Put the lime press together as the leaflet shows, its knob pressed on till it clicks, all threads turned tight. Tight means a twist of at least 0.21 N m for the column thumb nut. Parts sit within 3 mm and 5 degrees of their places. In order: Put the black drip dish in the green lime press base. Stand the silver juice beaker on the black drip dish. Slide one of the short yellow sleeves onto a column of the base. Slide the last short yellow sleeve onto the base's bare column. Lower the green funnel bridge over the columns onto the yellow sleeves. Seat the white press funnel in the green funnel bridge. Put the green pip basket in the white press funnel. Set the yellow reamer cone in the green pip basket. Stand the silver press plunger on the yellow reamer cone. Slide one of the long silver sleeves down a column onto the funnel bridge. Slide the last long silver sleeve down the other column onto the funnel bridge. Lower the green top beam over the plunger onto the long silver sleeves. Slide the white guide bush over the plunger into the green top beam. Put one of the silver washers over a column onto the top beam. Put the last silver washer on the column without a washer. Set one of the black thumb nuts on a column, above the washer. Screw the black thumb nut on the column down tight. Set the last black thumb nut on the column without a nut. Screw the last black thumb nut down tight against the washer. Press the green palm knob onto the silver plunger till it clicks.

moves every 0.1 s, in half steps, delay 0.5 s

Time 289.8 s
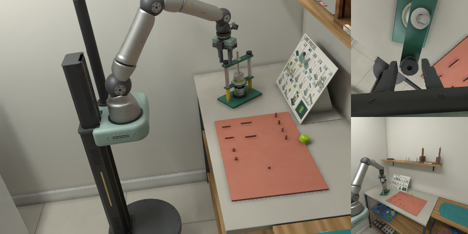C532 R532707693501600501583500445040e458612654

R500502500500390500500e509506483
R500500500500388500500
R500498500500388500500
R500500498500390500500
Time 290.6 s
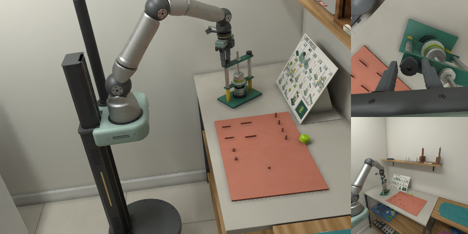C532 R532707693499600500544500590040e463615645

R500500500
R500500500500500500480
hold
hold
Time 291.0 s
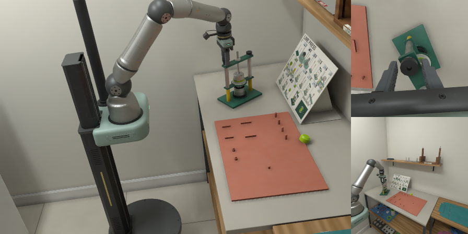C532 R532707693499600500476500597040e466617640

hold
R500500500500508500500
R500500500500550500500
R500500500500594500500
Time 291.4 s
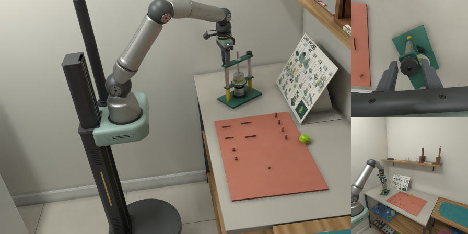C532 R532707693500600499475500597029e466617640

R500500500500612500500
R500500500500616500500
R500500500500616500500
R500500500500616500500
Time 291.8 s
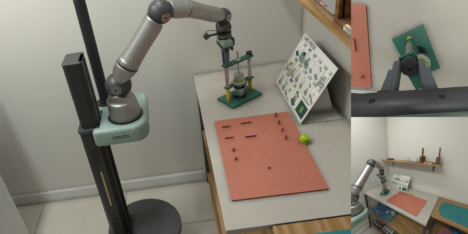C532 R532707693499600500482500598028e466617640

R500500500500616500500
R500500500500616500500
R500500500500616500500
R500500500500616500500
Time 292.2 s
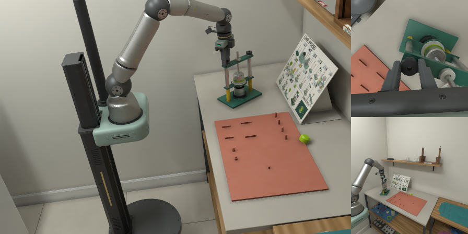C532 R532707693499600500562500579028e463615645

R500500500498616500500
R500500500498616500500
R500500500500616500500
R500500500500616498500
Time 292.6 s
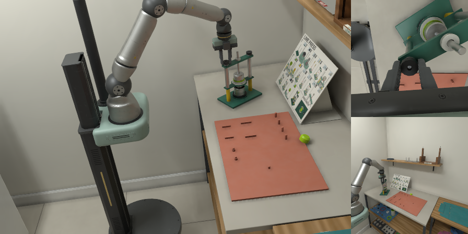C532 R532707693500600501600500502028e460613650

R500500500500616500500
R500500500500616500500
R500500500500616500500
R500500500500616500500
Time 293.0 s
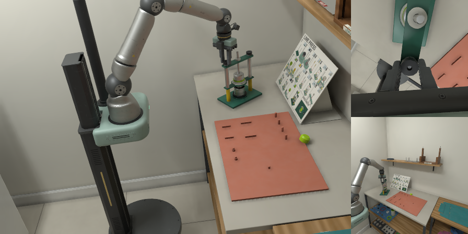C532 R532708693500600501565501424028e458613656

R500500500500616500500
R500500500500616500500
R500500500500616500500
R500500500500616500500
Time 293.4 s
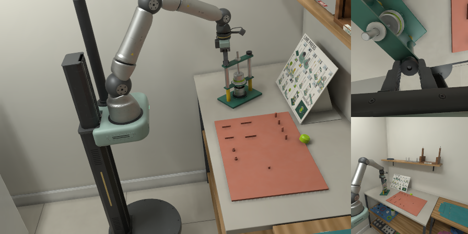C532 R532708693501600500482500402028e455612660

R500500500500616500500
R500500500500616500500
R500500500500614500500
R500500500500606500500
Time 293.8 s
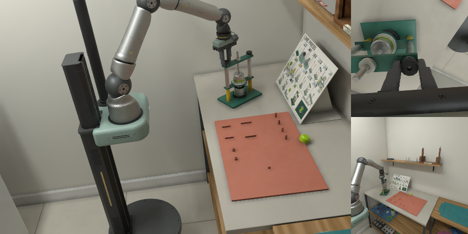C532 R532708693501600500412500452028e453613666

R500500500500568500500
hold
hold
R500500500500500500500
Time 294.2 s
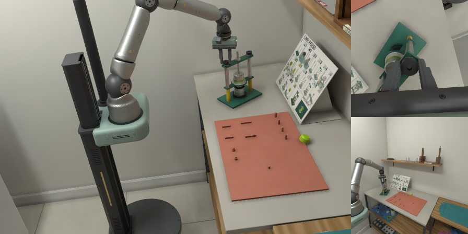C532 R532708693500600499407500537028e451614671

hold
R500500500500496500512
R500500500500472500500
R500500500500444500500
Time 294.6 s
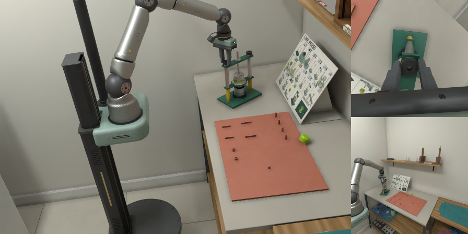C532 R532708693500600499429500571028e450614674

R500500500500416500500
R500500500500396500500
R500500500500390502500
R500500500500390502500
R500500500500388500500
R500500500500386500500
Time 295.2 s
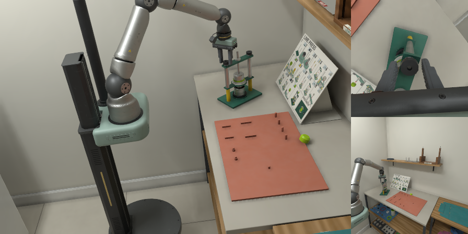C532 R532708693500600499416500554040e451614673

R500500500500388500500
R502500500500388500500
R500500500500388500500
R500500500500388500500
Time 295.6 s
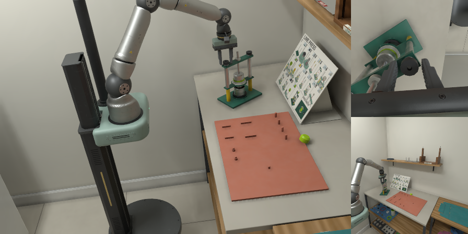C532 R532708693500600499403500476040e453613668

R500500500500388500500
R500498500500388500500
R500500500500388500500
R500500500500388500500
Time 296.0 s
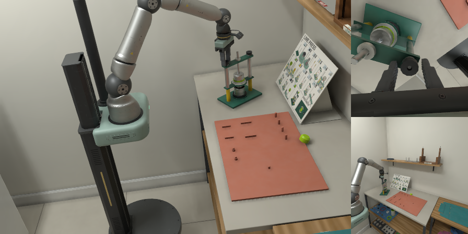C532 R532708693501600500455500411040e455612663

R500500500500388500500
R500500500500388500500
R500500500500388500500
R500500500498388500500
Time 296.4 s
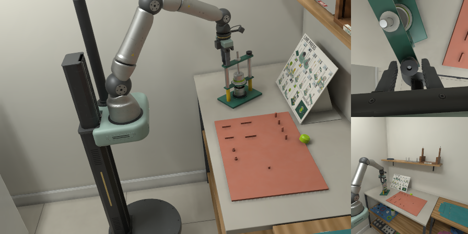C532 R532708693501600500538500407040e456612658

R500500500498388500500
R500500500500388500500
R500500500500388500500
R498502500500388500500
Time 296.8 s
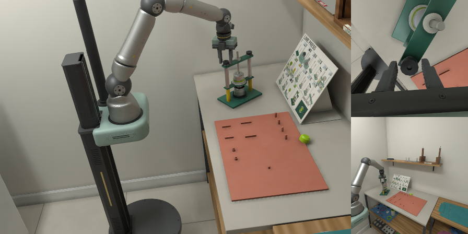C532 R532708693500600501595500468040e459613653

R500502500500388500500
R500500500500388500500
R500500500500388502500
R500500500500396500500
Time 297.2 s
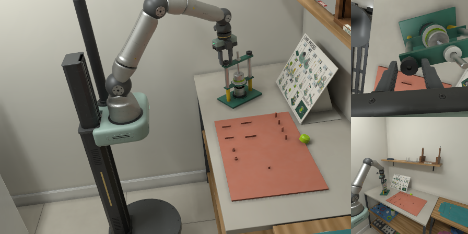C532 R532707693500600500586500551040e462614648

R500500500500436500500
R498500500500478500500
hold
hold
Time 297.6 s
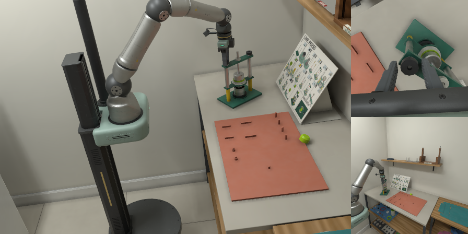C532 R532708693500600500518500598040e465616642

R500500500500500500479
hold
hold
R500500500
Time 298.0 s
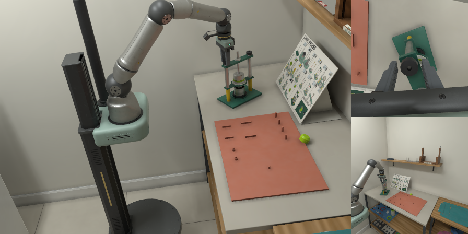C532 R532708693500600500468500595040e467617639

R500500500500508500500
R500500500500546500500
R500500500500588500500
R500500500500606500500
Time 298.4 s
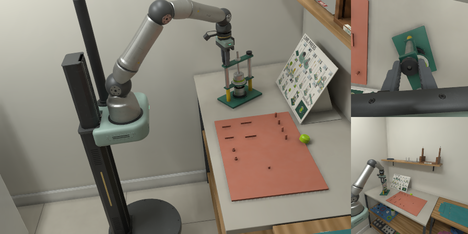C532 R532708693500600500468500595028e467617639

R502500500500608500500
R502500500500608500500
R502500500500610500500
R502500500500610500500
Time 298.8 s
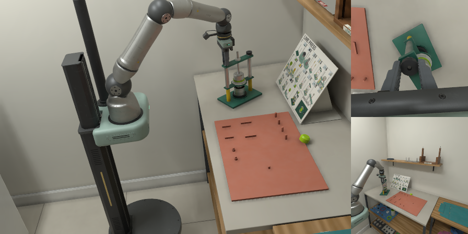C532 R532708693500600500492500600028e466617640

R502500500500608500500
R502500500500608500500
R502500500500608500500
R502500500500608500500
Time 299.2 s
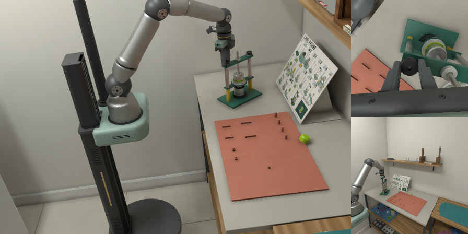C532 R532708693499600500568500573028e463615645

R502500500500608500500
R502500500500610500500
R502500500500610500500
R500500500500608500500
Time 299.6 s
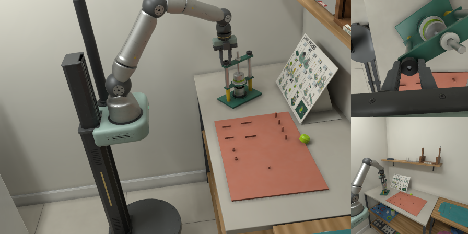C532 R532708693500600501600500499028e461614650

R500500500500608500500
R500500500500608500500
R500500500500608500500
R500500500500608500500
